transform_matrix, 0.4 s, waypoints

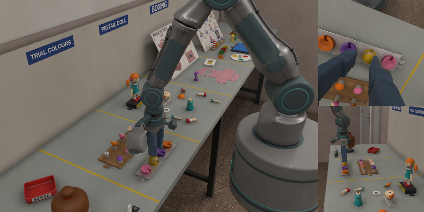R 436 191 61, 0 2 -100, 3 100 2, 31. Base. Camera 51 932 760, 37 -77 -51, -90 -43 -1
matrix: -1.000 0.031 0.004 0.436 0.031 0.999 0.021 0.191 -0.004 0.021 -1.000 0.061; gripper: 0.031
base: 0.000 0.000 0.000

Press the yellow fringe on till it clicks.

matrix: -1.000 0.030 -0.001 0.436 0.030 1.000 -0.002 0.181 0.001 -0.002 -1.000 0.055
